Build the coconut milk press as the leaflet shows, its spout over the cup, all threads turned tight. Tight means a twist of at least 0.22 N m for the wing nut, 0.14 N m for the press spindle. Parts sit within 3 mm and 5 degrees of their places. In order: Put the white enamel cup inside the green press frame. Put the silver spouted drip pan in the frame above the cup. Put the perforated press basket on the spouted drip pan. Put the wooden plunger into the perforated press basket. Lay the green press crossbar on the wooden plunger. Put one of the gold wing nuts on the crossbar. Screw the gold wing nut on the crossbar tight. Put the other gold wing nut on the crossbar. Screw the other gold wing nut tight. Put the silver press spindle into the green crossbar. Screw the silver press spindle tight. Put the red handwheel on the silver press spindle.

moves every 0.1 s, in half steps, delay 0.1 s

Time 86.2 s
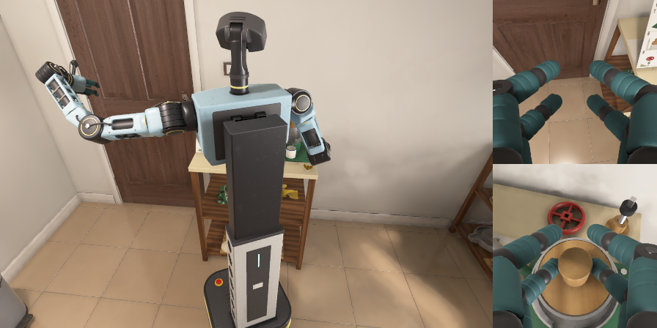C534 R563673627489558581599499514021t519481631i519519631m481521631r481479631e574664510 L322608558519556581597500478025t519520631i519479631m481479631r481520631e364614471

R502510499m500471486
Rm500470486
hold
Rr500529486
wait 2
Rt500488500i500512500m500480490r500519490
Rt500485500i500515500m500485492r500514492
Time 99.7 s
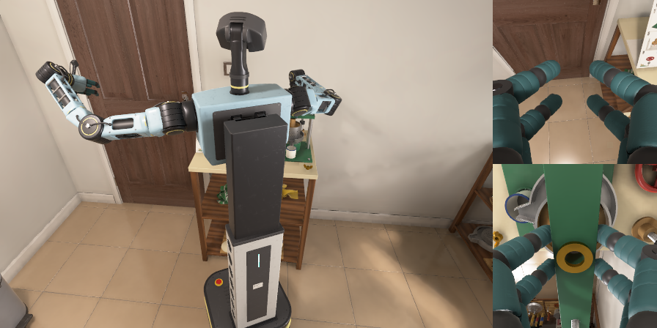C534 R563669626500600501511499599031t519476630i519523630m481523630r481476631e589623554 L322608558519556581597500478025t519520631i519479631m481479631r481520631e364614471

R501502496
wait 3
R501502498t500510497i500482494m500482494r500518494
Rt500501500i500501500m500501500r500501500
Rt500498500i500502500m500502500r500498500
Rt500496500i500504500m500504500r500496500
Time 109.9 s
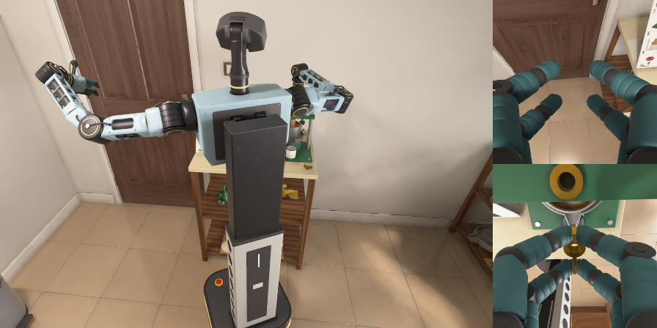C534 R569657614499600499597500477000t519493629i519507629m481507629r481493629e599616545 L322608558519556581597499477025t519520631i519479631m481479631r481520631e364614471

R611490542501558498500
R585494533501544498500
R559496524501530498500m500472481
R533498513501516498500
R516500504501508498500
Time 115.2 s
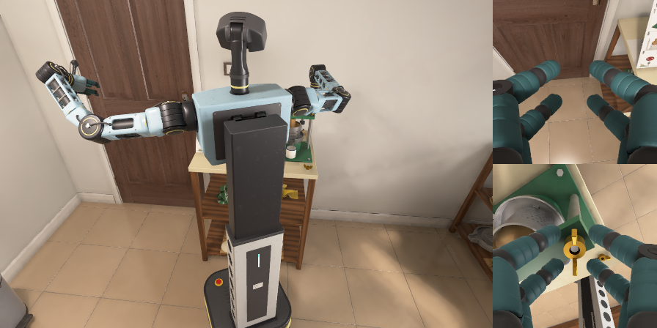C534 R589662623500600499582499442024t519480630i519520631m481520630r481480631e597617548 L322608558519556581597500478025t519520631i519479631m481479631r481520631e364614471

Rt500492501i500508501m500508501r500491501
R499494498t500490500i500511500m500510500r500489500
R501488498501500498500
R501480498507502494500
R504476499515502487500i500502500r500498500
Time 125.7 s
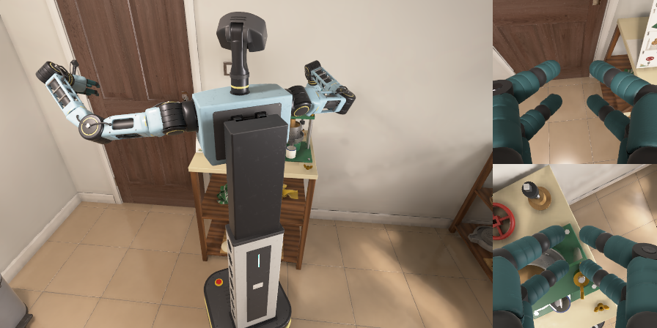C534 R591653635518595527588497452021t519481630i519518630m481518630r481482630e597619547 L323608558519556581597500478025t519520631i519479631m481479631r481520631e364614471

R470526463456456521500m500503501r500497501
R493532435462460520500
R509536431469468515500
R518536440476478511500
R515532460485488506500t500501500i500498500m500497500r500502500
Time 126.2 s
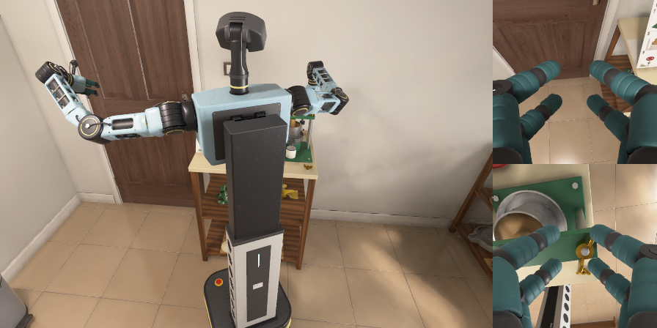C534 R588659625501600504598500478026t519479631i519521631m481521631r481479631e596620548 L322608558519556581597500478025t519520631i519479631m481479631r481520631e364614471

R508528479t500507498i500490498m500489497r500510497
R503518491496498501500t500502500i500497500m500496499r500503499
Rt500508498i500489497m500489496r500512496
Rt500500501i500498500m500499500r500501500
Rt500498501i500502501m500504502r500498502
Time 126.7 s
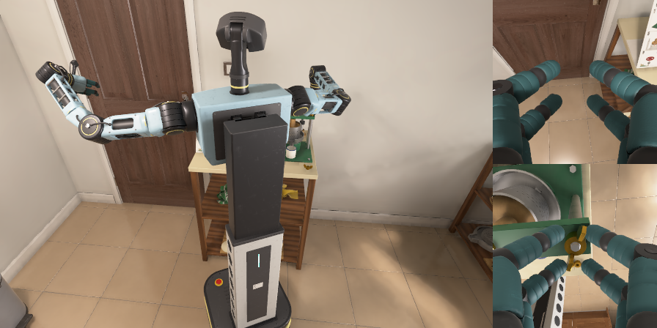C534 R589663623500600500598500481012t519486630i519514630m481511629r481486629e597620547 L322608558519556581597500478025t519520631i519479631m481479631r481520631e364614471

Rr500495503
hold
Rt500505500i500497500m500496500r500504500
Rt500505500i500496500m500495500r500506500
Rt500505500m500495500
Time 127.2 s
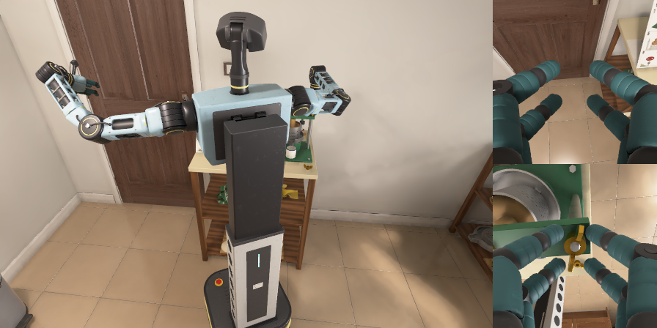C534 R589663623500600500598500481014t519485631i519516631m481514631r481485631e597620547 L322608558519556581597500478025t519520631i519479631m481479631r481520631e364614471

Rt500505500i500496500m500495500r500505500
Rt500505500i500496500m500495500r500501499
Rt500505500i500501500m500495500r500500499
Rt500505500i500501500m500495500
Rt500505500m500495500
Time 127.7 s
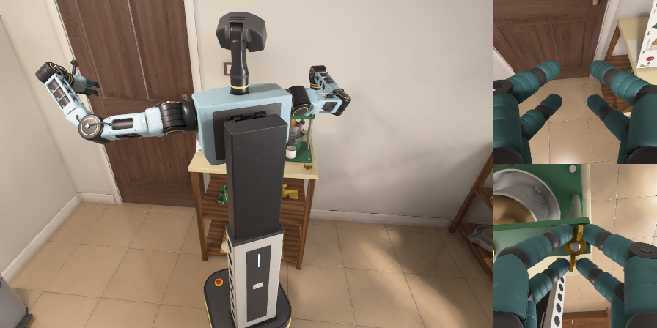C534 R589663623500600500598500481006t519492631i519514631m481508631r481486631e597620547 L322608558519556581597500478025t519520631i519479631m481479631r481520631e364614471

R501500498500504500500t500505498i500489497m500492497r500510497
R501500498500522500500t500511493i500477490m500482489r500522490
R501500498500548500500t500518488i500468482m500472480r500532482
R501498498500580500500t500520487i500469480m500470478r500532480
R501498498500604500500i500471482
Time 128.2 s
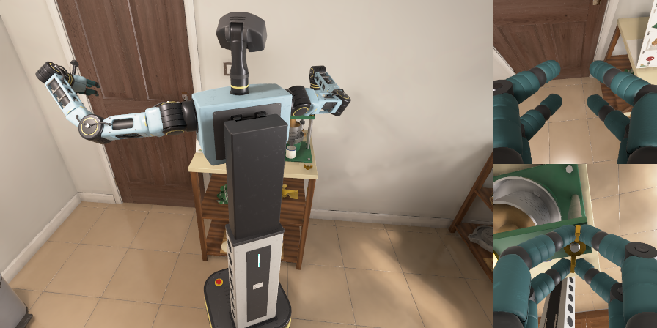C534 R589663623500600500591500459000t519495630i519509630m481505630r481490630e597620547 L322608558519556581597500478025t519520631i519479631m481479631r481520631e364614471

R501498498500620500500t500519488r500530481e492514502
R501498498500626500500
R501496498500628500500
R501496498500626500500
R501496498500612500500
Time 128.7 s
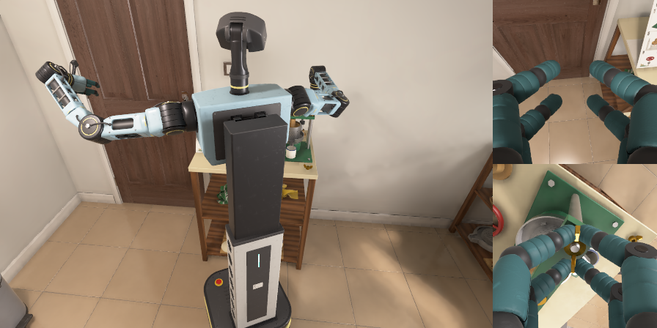C534 R589663623500600500527500404000t519495630i519509630m481505630r481491630e595623547 L322608558519556581597500478025t519520631i519479631m481479631r481520631e364614471

R501496498500592500500e489514505
R501496498500574500500
R501496496500558500500t500520488i500474483r500527483
R501498496500538500500
Ri500476484m500467477r500525484e501496502
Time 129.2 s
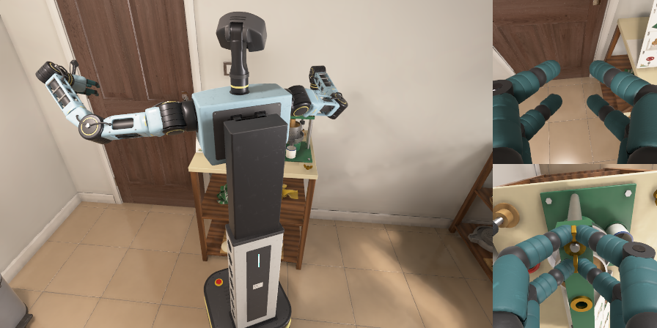C534 R589663623500600500475500403000t518492630i519506629m481508631r481494630e594625548 L322608558519556581597500478025t519520631i519479631m481479631r481520631e364614471

hold
hold
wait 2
Rt500512495i500488494m500482491r500513494
Rt500499500i500499500m500501500r500501500
Rt500498500i500502500m500502500r500498500
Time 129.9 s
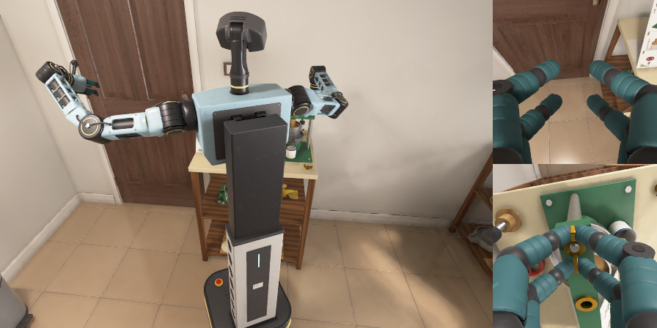C534 R589663623500600500473500404000t518491631i519507630m481509631r481493630e595624548 L322608558519556581597500478025t519520631i519479631m481479631r481520631e364614471

R501498498t500496500i500504500m500504500r500496500
Rt500492500i500510500m500510500r500491500
Rt500491500i500510501m500511499r500489500
Rt500493500m500507500r500492501
Rt500498500
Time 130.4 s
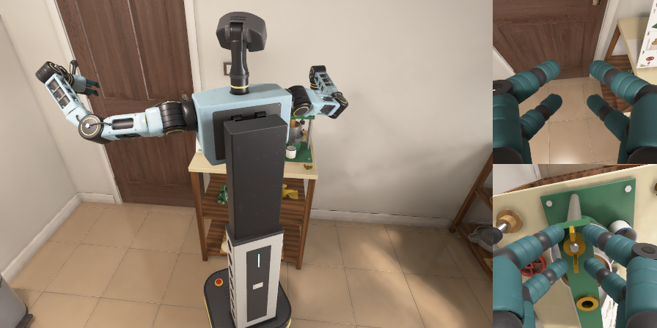C534 R589663623500600500472500404019t518481631i519516630m481519631r481483631e595624548 L322608558519556581597500478025t519520631i519479631m481479631r481520631e364614471

hold
Ri500502500m500499500
Rt500498500i500503500m500501500r500497500
R501498496
R501492496r500498500
R501484498
R497470497502502499500
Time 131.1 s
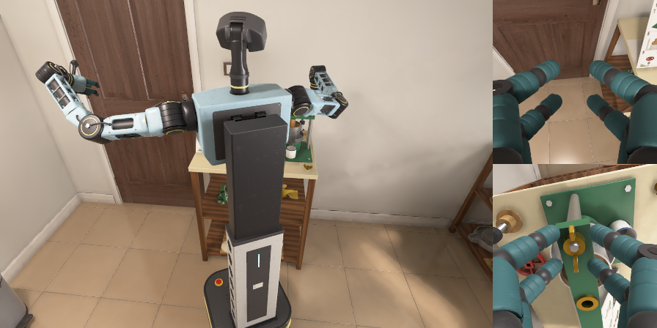C534 R589662622500600500472500404025t518479631i519520631m481521631r481479631e595624548 L322608558519556581597500478025t519520631i519479631m481479631r481520631e364614471

R494456493500504500500e506478505
R479450485500510500500e512470499
R457456475500518500500e520462490
R430476462500528500500e523466481
R403502447501538502500e522480477
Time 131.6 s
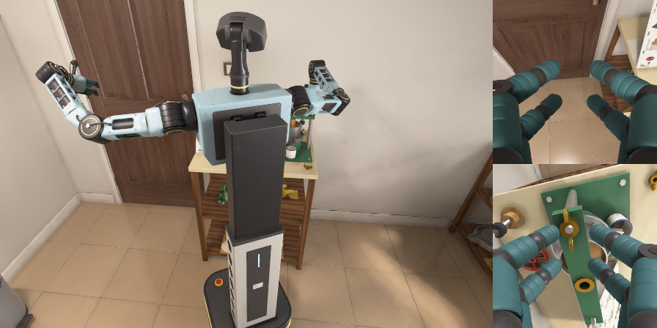C534 R585654620500600501466501406025t518479631i519521631m481521631r481479631e598618546 L322608558519556581597500478025t519520631i519479631m481479631r481520631e364614471

R385524436499544502500e517494478
R375538429499548502500
R370544426499550502500
R369548424499552502500
R371548423499552504500
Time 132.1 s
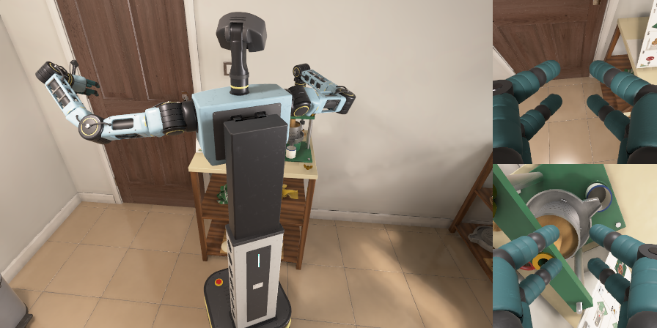C534 R561660608501600501438502422025t518479631i519521631m481521631r481479631e600618543 L322608558519556581597500478025t519520631i519479631m481479631r481520631e364614471

R371550423499552504500
R372550425499552502500
R370552426499552502500e452564527
R368552428499552502500e440566530
R369554432499552502500
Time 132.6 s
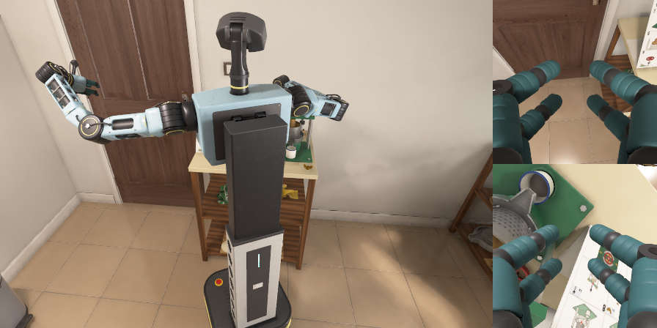C534 R534670592501600501413502450025t518479631i519521631m481521631r481479631e592630547 L322608558519556581597500478025t519520631i519479631m481479631r481520631e364614471

R375552437499550502500
R385548442501546502500
R405540453501538502500
R429530465501528502500
R455518476501518502500
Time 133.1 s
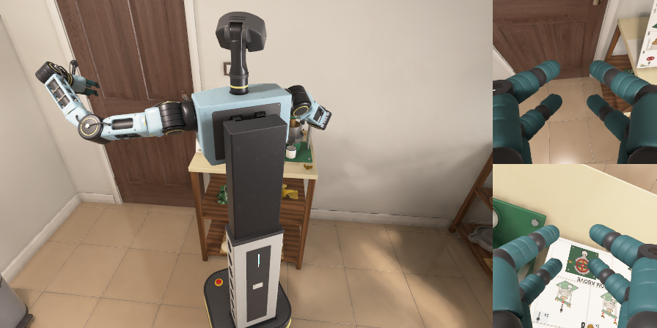C534 R510680580501600500402501481025t518479631i519521631m481521631r481479631e577644551 L322608558519556581597500478025t519520631i519479631m481479631r481520631e364614471

hold
R494502493
hold
hold
hold
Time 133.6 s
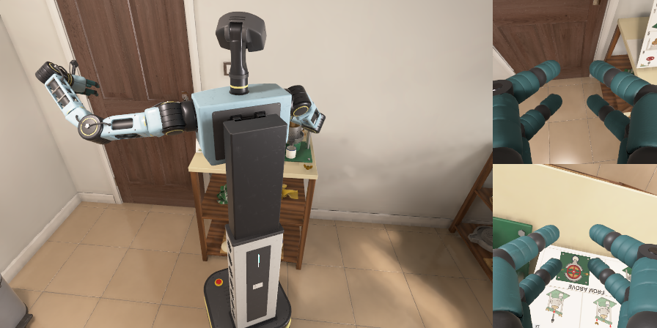C534 R505682578501600500401501487025t518479631i519521631m481521631r481479631e574645551 L322608558519556581597499478025t519520631i519479631m481479631r481520631e364614471

hold
hold
R504500501
hold
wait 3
B498497502
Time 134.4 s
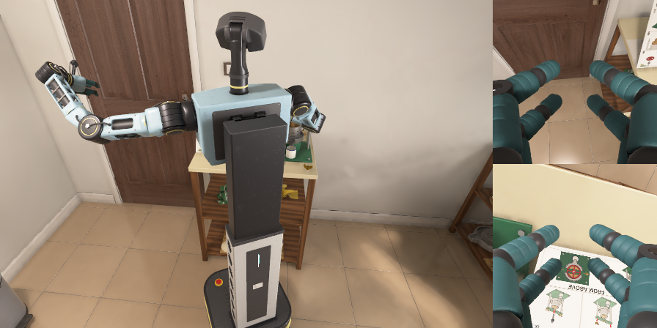C534 R505682579501600500401501487025t518479631i519521631m481521631r481479631e575645551 L322608558519556581597499478025t519520631i519479631m481479631r481520631e364614471

B494490506
B489483511
B485476515
B482470519
B478463524
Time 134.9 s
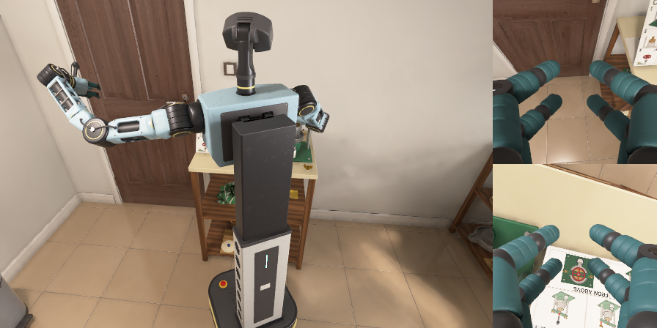C534 R512682576501600501402501482025t518479631i519521631m481521631r481479631e583645552 L330608548515556581598500482025t519520631i519479631m481479631r481520631e376614462

B475458527
B472453530
B469448533
B467444536
B466442537
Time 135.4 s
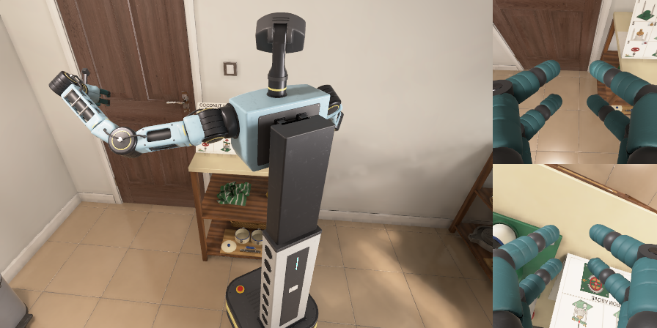C534 R529682573501600501404501471025t518479631i519521631m481521631r481479631e602645556 L351608523506556583600499493025t519520631i519479631m481479631r481520631e407614444

B465440538
B464438539
B463437540
B464438540
B465439539
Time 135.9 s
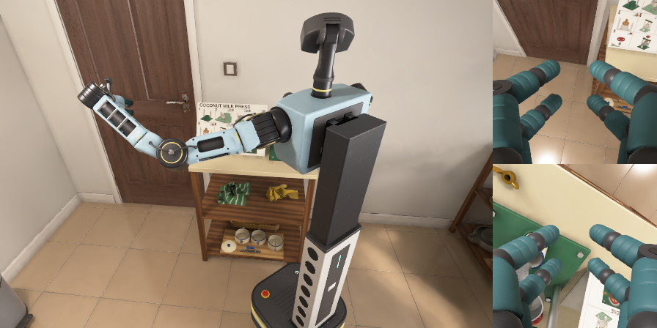C534 R552682571500600501409501458025t518479631i519521631m481521631r481479631e626645565 L383608496494556583600499508025t519520631i519479631m481479631r481520631e450614426

B466441537
B467444535
B469448533
B472453530
B475458527
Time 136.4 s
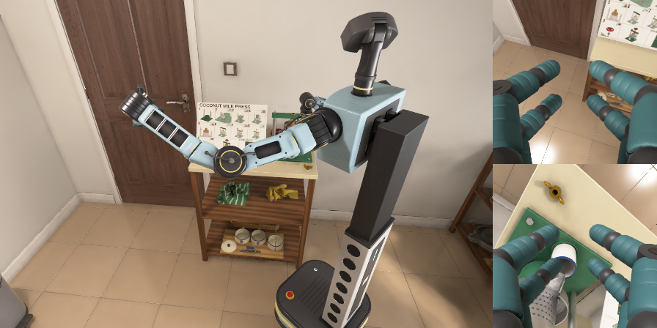C534 R572682572500600501416500446025t518479631i519521631m481521631r481479631e646645576 L415608476483556581598500521025t519520631i519479631m481479631r481520631e489614415

B478463524
B481469520
B485476515
B489483511
B494490507
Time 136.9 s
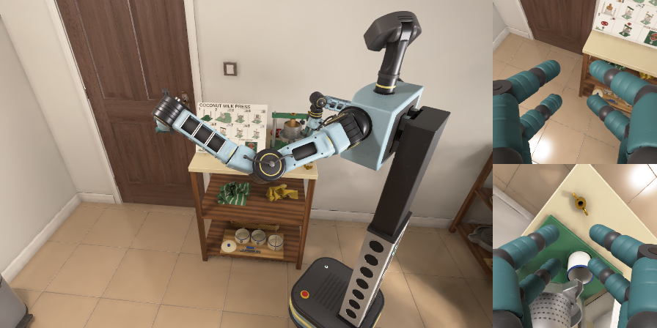C534 R583682574500600501419500441025t518479631i519521631m481521631r481479631e656645582 L432607468477556580596500527025t519520631i519479631m481479631r481520631e510614411

B497495504
B498495509
B496488522
B493479537
B490472550
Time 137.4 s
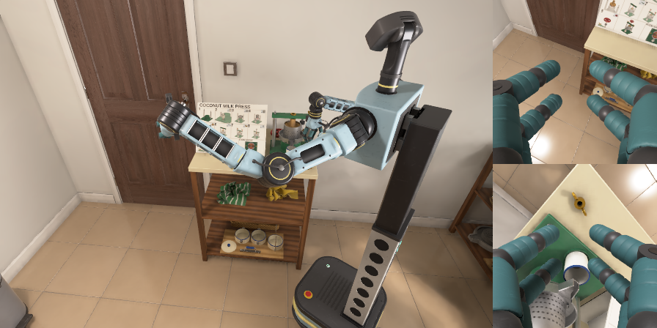C534 R580682573501600501424501436025t518479631i519521631m481521631r481479631e655645587 L436609457473556578594499534025t519520631i519479631m481479631r481520631e520614406

B489466560
B488461567
B487459572
B486458575
B487458574
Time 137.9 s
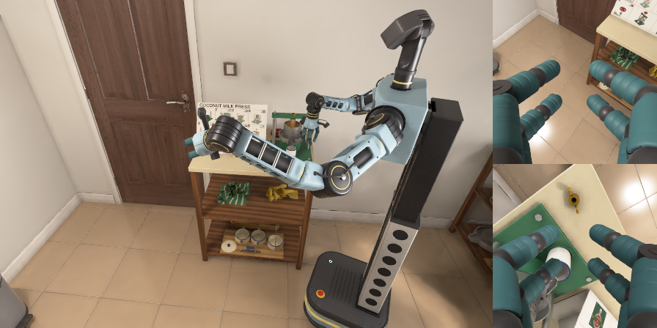C534 R576682572500600501442501419025t518479631i519521631m481521631r481479631e644645603 L466608424454556569583499556025t519520631i519479631m481479631r481520631e558614395

B488460571
B488464564
B489469555
B492475543
B495483530
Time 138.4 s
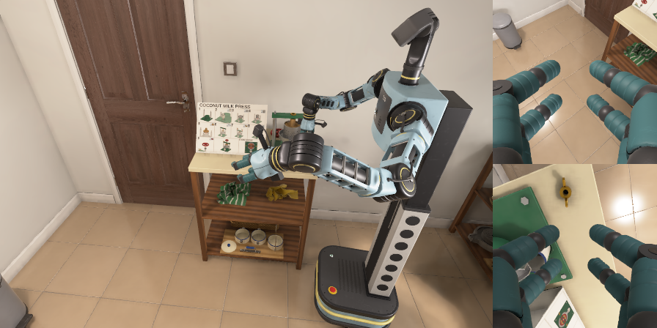C534 R572682569500600501461500408025t518479631i519521631m481521631r481479631e630645614 L497607401440556557569500573025t519520631i519479631m481479631r481520631e593614393

B497492515
hold
hold
hold
hold
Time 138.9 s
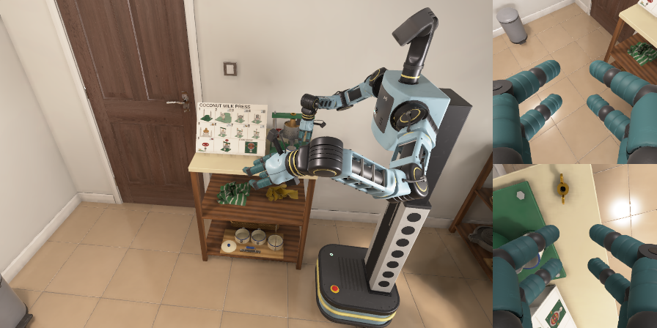C534 R571682568500600501464501407025t518479631i519521631m481521631r481479631e629645615 L500608397438556555567499575025t519520631i519479631m481479631r481520631e597614393

hold
hold
hold
hold
hold
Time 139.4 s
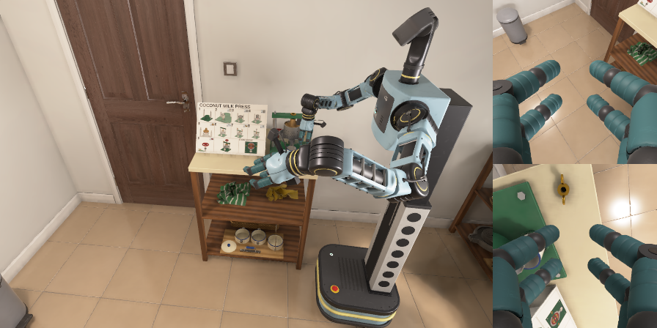C534 R571682568500600501464501407025t518479631i519521631m481521631r481479631e629645615 L501608398438556555567499575025t519520631i519479631m481479631r481520631e597614393

hold
hold
R503502503t500501500m500499500r500501500
R507512504t500502500i500497500m500495499r500504499
R513528504t500506498i500492498m500490497r500509497
R524552507500498500500t500502500i500498500m500497499r500503499
